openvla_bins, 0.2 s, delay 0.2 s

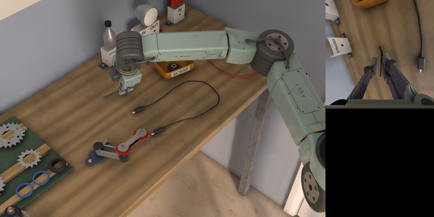R -116 -70 1311, -14 32 94, 43 87 -24, 14. Camera 940, 0 -69 -72

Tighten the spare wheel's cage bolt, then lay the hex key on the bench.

130 121 111 129 124 117 115
